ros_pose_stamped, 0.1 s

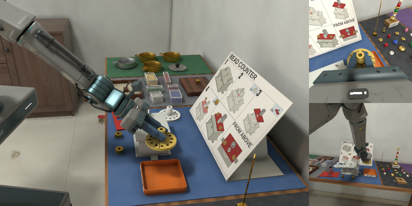R 750 -142 143, 83 -6 -56, -6 -100 0, 22. Camera 799 -837 636, -9 87 -49, 99 12 2
pose: {position: {x: 0.7503, y: -0.1418, z: 0.1432}, orientation: {x: 0.881, y: -0.028, z: 0.471, w: 0.017}}
gripper: {position: 0.0224}

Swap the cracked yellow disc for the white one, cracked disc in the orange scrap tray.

pose: {position: {x: 0.7613, y: -0.1749, z: 0.1041}, orientation: {x: 0.881, y: -0.043, z: 0.471, w: 0.025}}
gripper: {position: 0.0122}
